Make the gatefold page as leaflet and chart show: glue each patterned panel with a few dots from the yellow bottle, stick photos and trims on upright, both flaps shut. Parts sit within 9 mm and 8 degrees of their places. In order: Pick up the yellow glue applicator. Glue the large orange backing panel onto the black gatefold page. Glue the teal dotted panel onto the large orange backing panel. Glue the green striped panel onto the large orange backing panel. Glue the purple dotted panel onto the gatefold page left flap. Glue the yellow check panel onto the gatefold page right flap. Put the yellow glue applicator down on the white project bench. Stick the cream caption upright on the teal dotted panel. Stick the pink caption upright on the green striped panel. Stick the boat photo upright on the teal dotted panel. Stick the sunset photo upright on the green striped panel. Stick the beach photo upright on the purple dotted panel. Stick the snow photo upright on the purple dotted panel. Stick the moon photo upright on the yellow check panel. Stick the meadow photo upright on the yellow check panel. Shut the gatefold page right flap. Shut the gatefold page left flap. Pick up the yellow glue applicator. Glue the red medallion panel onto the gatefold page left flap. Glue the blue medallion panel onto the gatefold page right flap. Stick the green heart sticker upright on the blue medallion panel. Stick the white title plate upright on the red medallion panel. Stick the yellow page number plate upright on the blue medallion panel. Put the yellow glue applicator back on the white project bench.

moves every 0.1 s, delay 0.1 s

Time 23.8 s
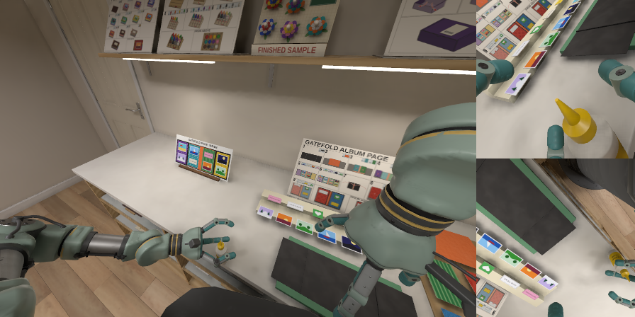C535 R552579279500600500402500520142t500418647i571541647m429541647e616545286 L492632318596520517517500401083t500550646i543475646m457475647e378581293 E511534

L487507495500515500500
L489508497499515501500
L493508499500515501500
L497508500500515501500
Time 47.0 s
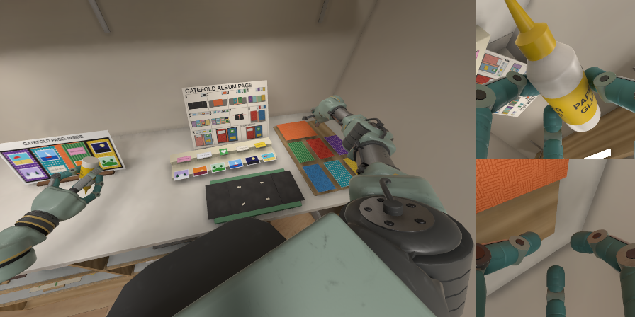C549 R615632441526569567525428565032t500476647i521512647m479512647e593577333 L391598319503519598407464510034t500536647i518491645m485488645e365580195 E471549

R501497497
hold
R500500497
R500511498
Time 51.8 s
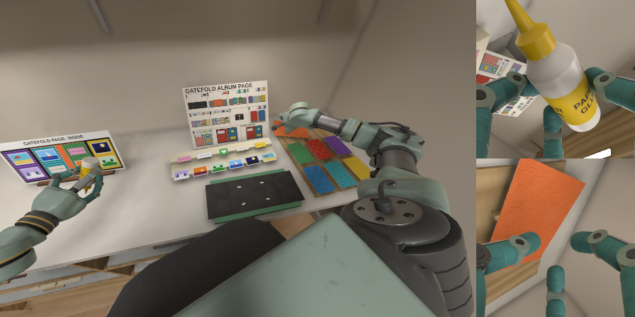C549 R561626418509567573509426567032t500476647i521512647m479512647e604576325 L391598319503519598407464510034t500536647i518491645m485488645e365580195 E471549

R480520494500497500500
R493515497
R498506498
hold
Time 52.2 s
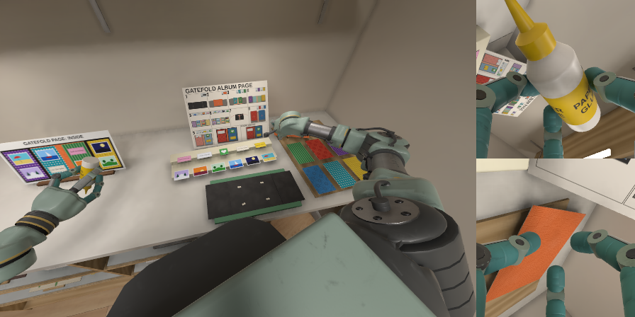C549 R556632417508567574507426567032t500476647i521512647m479512647e602580325 L391598319503519598407464510034t500536647i518491645m485488645e365580195 E471549

hold
hold
R501509502
R502519504501501500500
R502527505
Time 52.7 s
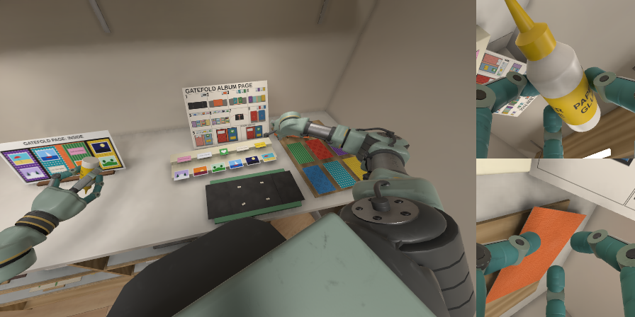C549 R556635418508567574508426567032t500476647i521512647m479512647e601581326 L391598319503519598407464510034t500536647i518491645m485488645e365580196 E471549

R502526505
R502521503
R501516501
R501508499
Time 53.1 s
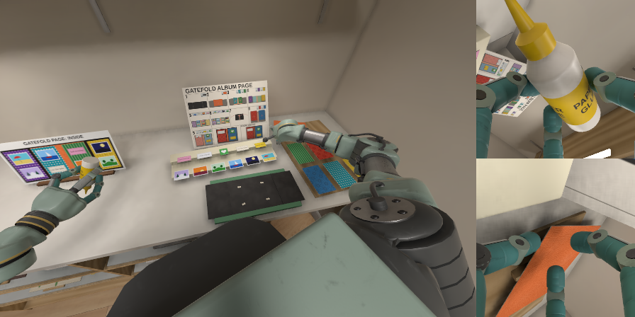C549 R557644419508567574508426566032t500476647i521512647m479512647e598586325 L391598319503519598407464510034t500536647i518491645m485488645e365580195 E471549

R500502499
R500500499500500499500
hold
hold
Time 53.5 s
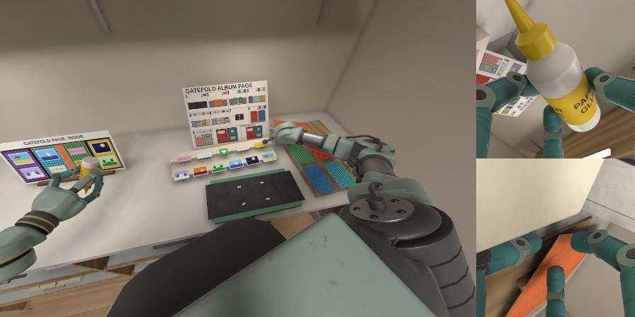C549 R557645420509567574507425566031t500477646i521512647m479512647e597586326 L391598319503519598407464510034t500536647i518491645m485488645e365580196 E471549

Rt500498501
Rt500497501
hold
R500497502
R500496505t500496502
R500496508
R501497509
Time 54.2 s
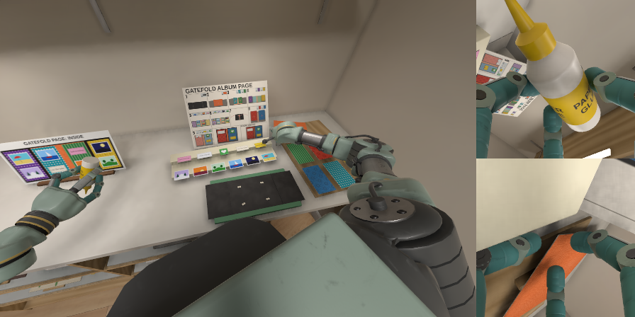C549 R556644421509567574507426566032t500475647i521512647m479512647e596586326 L391598319503519598407464510034t500536647i518491645m485488645e365580196 E471549

R502498509
R503499509t500499500
R502499506
Rt500502499i499499499m501499499
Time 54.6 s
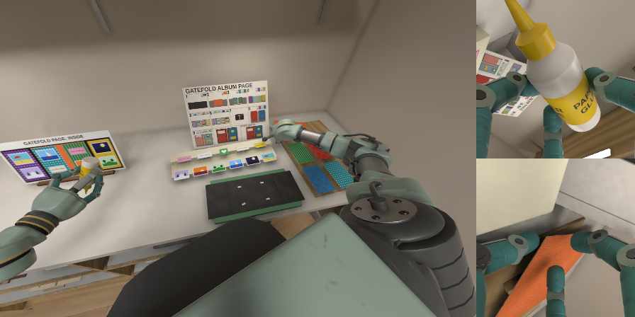C549 R557644424509567574507426566033t500475647i521512647m479512647e595587328 L391598319503519598407464510034t500536647i518491645m485488645e365580196 E471549

Rt500506498i494497498m506497498
R500500498t500509497i491495496m509495496
R500500497t500509497i490494496m510494496
R500499496t500505498i495497498m505497498
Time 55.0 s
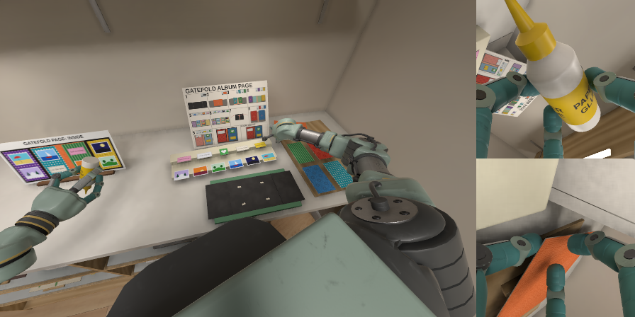C549 R557645424509567574507426566019t500481645i515509644m485509644e595587327 L391598319503519598407464510034t500536647i518491645m485488645e365580195 E471549

R500498496t500504498i495497498m505497498
R500498496t500501500i499499500m501499500
Rt500499503i502501504m498501504
R500498497t500494503
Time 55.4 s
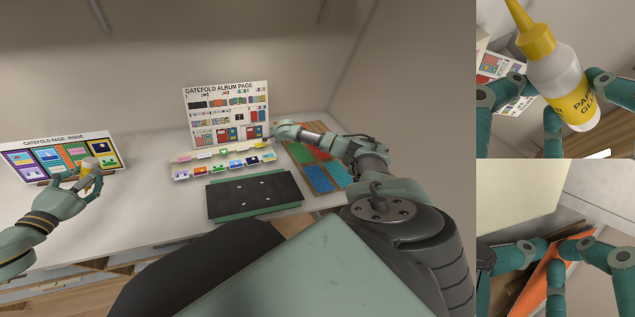C549 R557645423509567574507425566010t500485644i510506643m490506643e595587327 L391598319503519598407464510034t500536647i518491645m485488645e365580195 E471549

Ri501501503m499500503
Ri497498501m503498501
R500498498i496498500m504497500
R500497498i495497500m505497500
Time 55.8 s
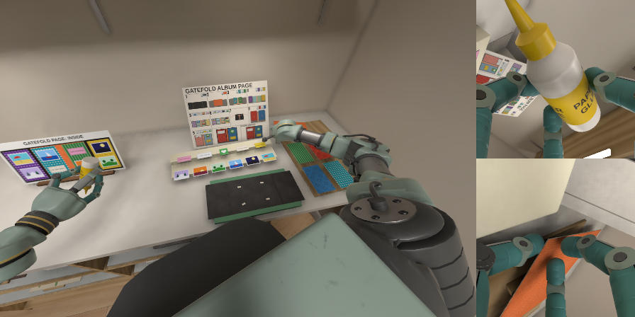C549 R557645423509567574507425566015t500479647i511506647m489506647e595587327 L391598319503519598407464510034t500536647i518491645m485488645e365580195 E471549

Ri495497500m505497500
Ri495497500m505497500
Rt500502500i498499499m502499499
Rt500506498i494497496m506497496
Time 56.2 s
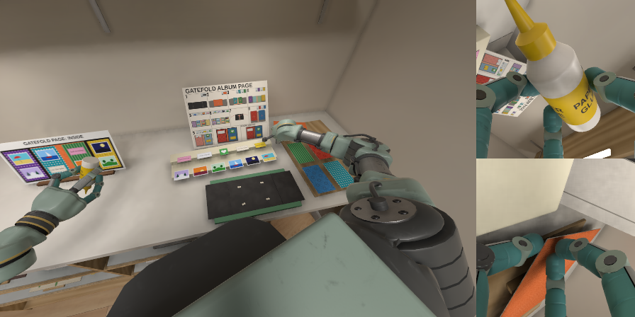C549 R557644423509567574507425566008t500479647i507503647m493503648e596587327 L391598319503519598407464510034t500536647i518491645m485488645e365580195 E471549

Rt500509497i490495493m510495493
Rt500510496i488494493m512494493
hold
Rt500507497
